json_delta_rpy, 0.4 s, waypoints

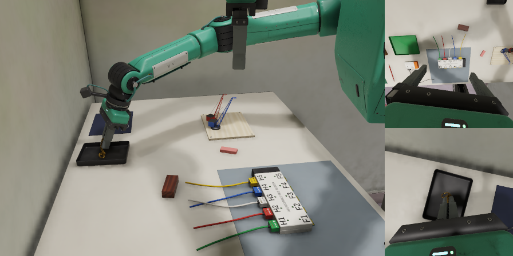R 805 36 40, 35 14 -93, 56 -82 9, 3. L 431 257 367, 0 0 -100, 0 -100 0, 110. Base. Camera 442 888 528, 11 -89 -45, -99 -11 -2

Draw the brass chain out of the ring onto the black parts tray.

{"right": {"position": {"x": 0.2, "y": 0.0, "z": -9.3}, "grip": 0.05}, "left": {"position": {"x": 0.1, "y": -0.2, "z": 0.0}, "rotation": {"roll": 0.1, "pitch": -0.1, "yaw": 0.0}}, "base": {"forward": 0.1, "left": 0.1, "turn_left": 0.0}}
